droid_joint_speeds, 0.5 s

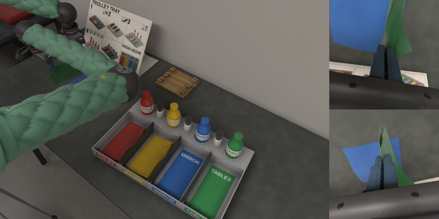R joints 71 3 -90 98 60 -93 96, 626 273 160, 18 -1 -98, 3 100 0, 2. L joints 92 49 -111 103 86 -71 53, 766 271 158, -1 0 -100, 3 100 0, 2. Torso joints 794. Base. Camera 207 -701 922, 52 41 -75, 62 -79 0

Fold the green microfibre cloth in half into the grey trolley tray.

[-0.02, 0.38, -0.02, 0.48, -0.01, -0.03, 0.04, 0.96, -0.02, -0.23, 0.02, 0.17, -0.07, -0.03, 0.47, 0.96, 0.002, 0.000, 0.000, 0.000]
